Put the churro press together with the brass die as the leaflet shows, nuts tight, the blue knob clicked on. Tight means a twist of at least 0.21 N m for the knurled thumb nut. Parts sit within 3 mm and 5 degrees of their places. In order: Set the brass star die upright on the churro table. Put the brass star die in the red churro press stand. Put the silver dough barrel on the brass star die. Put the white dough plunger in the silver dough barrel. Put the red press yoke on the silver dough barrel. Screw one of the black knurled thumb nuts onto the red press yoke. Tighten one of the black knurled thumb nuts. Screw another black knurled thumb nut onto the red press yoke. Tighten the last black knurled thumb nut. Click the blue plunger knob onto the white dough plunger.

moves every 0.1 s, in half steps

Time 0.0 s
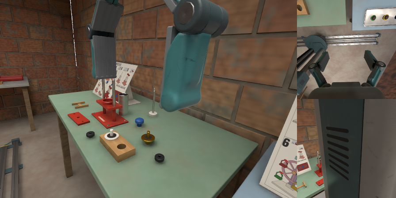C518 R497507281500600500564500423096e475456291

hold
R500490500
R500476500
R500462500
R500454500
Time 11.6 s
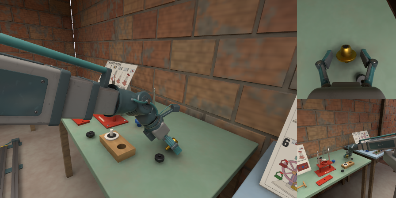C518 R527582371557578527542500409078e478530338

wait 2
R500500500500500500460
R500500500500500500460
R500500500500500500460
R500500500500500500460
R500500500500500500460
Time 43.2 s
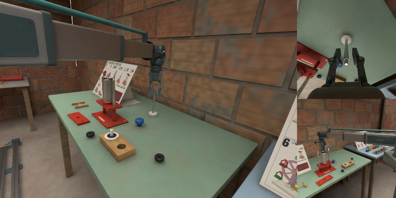C518 R511556448500600500599500484029e499498426

hold
hold
hold
hold
hold
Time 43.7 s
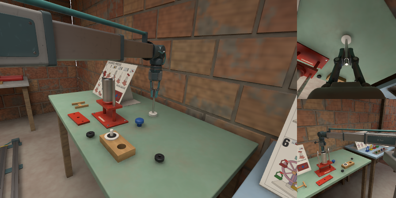C518 R511556448500600500599500484011e499498426

R500498500
R500484500
R500464500
R500430500
R497398499
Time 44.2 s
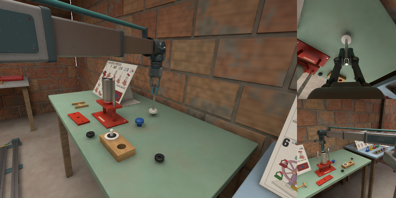C518 R511549448500600500599500484010e499494426

R492372498500498500500
R482358494
R465360489
R444366483498498501500
R420382477
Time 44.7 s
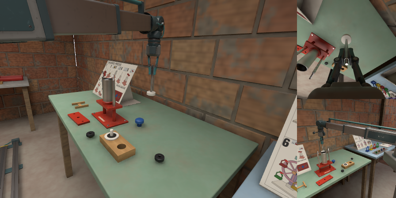C518 R505522447500600500599500486010e495470425

R399398471500498500500
R385416466500498500500
R375428462500498500500
R370434461
R367438460500498500500
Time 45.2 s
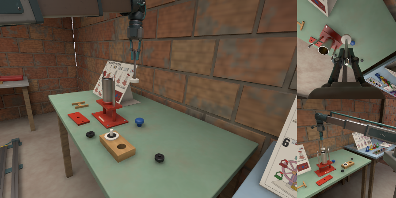C518 R484506441500600500599500487010e474455418

R367440460
R369444459
R376456464498498501500
R389472465
R420496477
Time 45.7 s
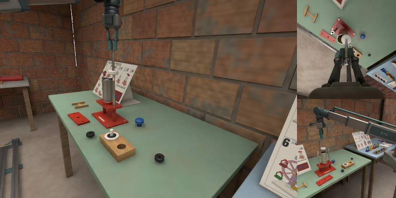C518 R456496433501600500599499488010e451447410

R451516486501498502500
R477520493
hold
hold
hold
hold
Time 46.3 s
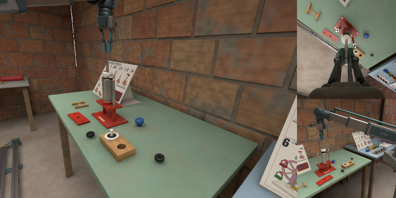C518 R452498431500600500599500489010e446449408

R503510501
R503520501
R503530501
R502536499
R500544500
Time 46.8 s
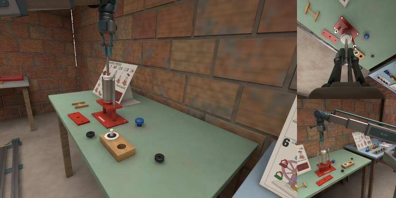C518 R452503431500600500599500489010e446452408

R500552500
R500568500
R500582500
R500586500
R500578500
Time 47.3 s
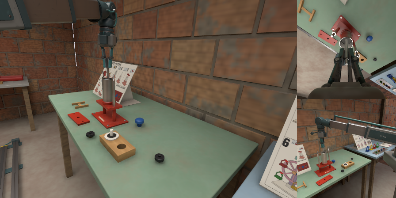C518 R452518432500600500599500489010e446464408

R500560500
R500544500
R500524500
R500512500
hold
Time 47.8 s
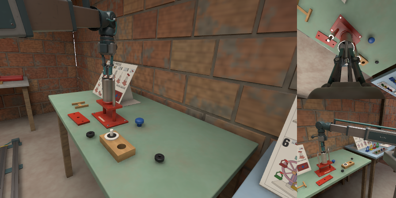C518 R452525432500600500599500489010e446472407

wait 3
R500502500500500500540
R500502500500500500540
R500500500500500500540
R500500500500500500540
R500500500500500500540
R500500500500500500540
R500500500500500500540
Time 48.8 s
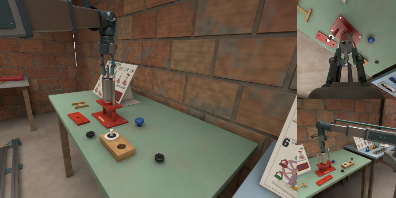C518 R452525432500600501599500489038e446472407

R500500500500500500540
R500500500500500500531
hold
hold
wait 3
R500494500
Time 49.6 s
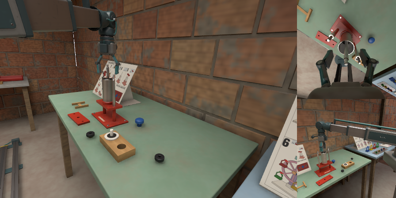C518 R452525432500600501599500489076e446472407

R500480500
R500456500
R500426500
R500412500500498500500
R497416499500492500500
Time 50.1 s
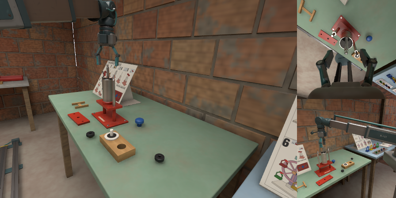C518 R452515432500600501599500489076e446464407

R487438498500486500500
R474464495498480501500
R450490491500474500500
R419516484500468500500
R396538480500466500500
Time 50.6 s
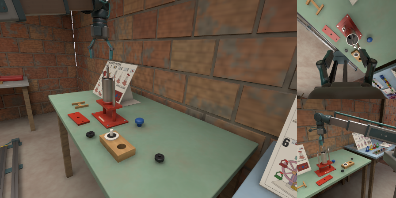C518 R443509430500600501600500506076e440458406

R383554479499466498500
R383568479500464500500
R390580482500462500500
R401594481500460500500
R418606485500458500500
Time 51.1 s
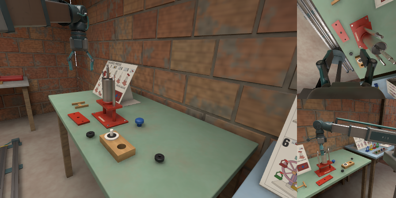C518 R421524426501600500595499532076e420470402

R436618488498458501500
R457628491498458501500
R475634497501460502500
R487638498501460502500
R494634499501462502500
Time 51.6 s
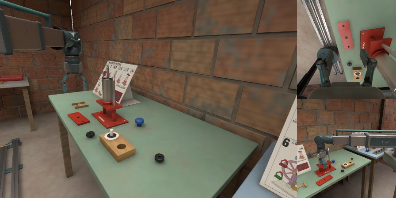C518 R413548425500600500583500555076e412492400

R499630498500464500500
R500612500500470500500
R500586500500480500500
R500554500500488500500
hold
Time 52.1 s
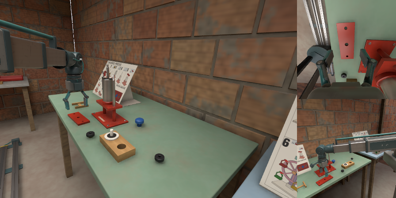C518 R413569425500600500571500570076e412510400

hold
R500502500
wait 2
R502516499
R503532501
R503556501
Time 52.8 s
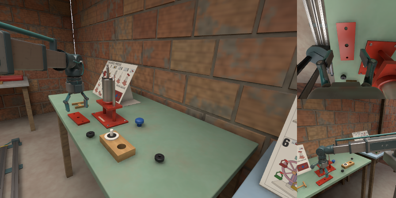C518 R413572425500600500571500571076e412513400

R501568502
R500566500
R500550500
R500530500
hold
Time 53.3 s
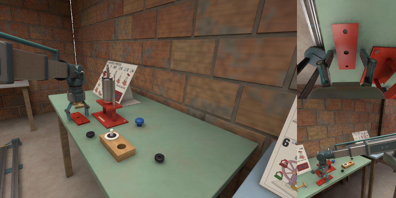C518 R414584425500600500571500571076e413522401

hold
hold
hold
R500500500500502500460
R500500500500502500460
R500500500500500500460
